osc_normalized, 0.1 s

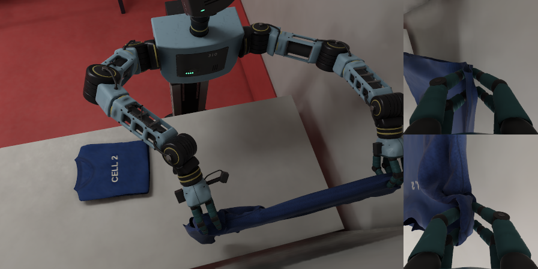R 706 -117 607, 82 20 -53, 55 -8 83, 0, tips 18 -8 132, 19 7 133, -19 7 132, -19 -5 132. L 706 423 607, 85 0 -52, 52 0 85, 0, tips 19 5 132, 19 -10 132, -19 0 129, -19 14 130. Base. Camera 740 -188 1362, -36 13 -93, 23 97 5

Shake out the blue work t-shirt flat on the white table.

[-0.011, 0.002, -0.030, 0.000, 0.000, 0.000, 1.00, 0.000, 0.000, 0.000, 0.000, 0.000, 0.000, 0.000, 0.000, 0.000, 0.000, 0.000, 0.000, -0.011, 0.000, -0.032, 0.000, 0.000, 0.000, 1.00, 0.000, 0.000, 0.000, 0.000, 0.000, 0.000, 0.000, 0.000, 0.000, 0.000, 0.000, 0.000, 0.000, 0.000, 0.000]
